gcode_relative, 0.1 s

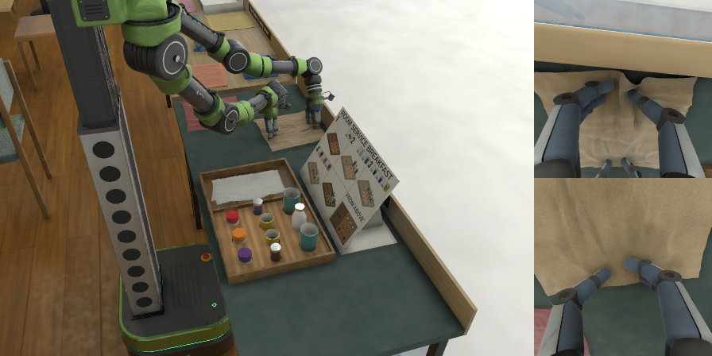R 477 244 17, 0 0 -100, 6 -100 0, 28, tips 0 -25 146, 12 10 147, -12 30 146. L 671 264 17, 0 1 -100, 6 -100 -1, 23, tips 0 14 146, 12 -21 147, -12 -31 147. Base. Camera 105 -1379 1135, 17 76 -63, 98 -22 -1

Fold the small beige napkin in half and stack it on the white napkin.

T1 G91 G1 X0.0 Y0.0 Z0.0 A0.0 B0.0 C0.0 S25.6
T1 M100 (index) 0.0 -1.7 0.1
T2 G91 G1 X0.0 Y0.0 Z0.0 A0.0 B0.0 C0.0 S18.3
T2 M100 (thumb) 0.0 -1.9 0.1
T2 M100 (index) 0.0 -1.0 0.5
